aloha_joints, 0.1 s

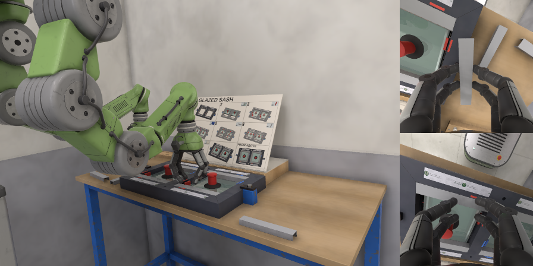R joints -13 -22 57 82 114 155 18, 425 -115 75, 0 1 -100, -32 95 1, 32, tips 19 -24 147, 18 24 146, -18 24 147, -18 -24 147. L joints 2 -7 58 61 115 154 44, 500 212 88, -5 -1 -100, -36 93 1, 19, tips 18 16 146, 18 -18 146, -18 -17 146, -18 17 146. Torso joints 714. Base. Camera -189 -697 351, 75 64 -16, 64 -76 -7
[0.039, -0.116, 1.014, 1.065, 2.015, 2.686, 0.765, 0.15, 0.018, 0.016, 0.146, 0.018, -0.018, 0.146, -0.018, -0.017, 0.146, -0.018, 0.017, 0.146, -0.230, -0.390, 0.988, 1.423, 1.997, 2.704, 0.322, 0.25, 0.019, -0.024, 0.147, 0.018, 0.024, 0.146, -0.018, 0.024, 0.147, -0.018, -0.024, 0.147, 0.714, 0.000, 0.000, 0.000]

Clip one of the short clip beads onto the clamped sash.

[-0.050, -0.119, 1.028, 1.038, 2.040, 2.659, 0.643, 0.03, 0.018, 0.003, 0.141, 0.018, 0.000, 0.139, -0.018, 0.000, 0.138, -0.018, 0.000, 0.139, -0.129, -0.391, 0.968, 1.451, 1.958, 2.739, 0.440, 0.25, 0.019, -0.024, 0.147, 0.018, 0.024, 0.147, -0.018, 0.024, 0.147, -0.018, -0.024, 0.147, 0.714, 0.000, 0.000, 0.000]
